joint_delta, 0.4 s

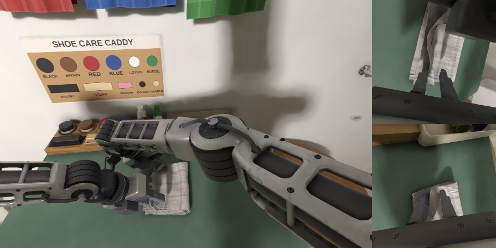R joints 78 -20 -110 34 -110 96 64, 521 -11 808, 15 -57 -81, -15 -82 55, 25. L joints 83 39 -114 111 -110 28 -106, 401 19 807, 16 -59 -79, -15 -80 57, 24. Torso joints 377. Base. Head -10 37. Camera 125 -16 1264, 79 -14 -60, -17 -98 0

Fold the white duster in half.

R502491504486505506494500 L505506499504509501492501 B500500500
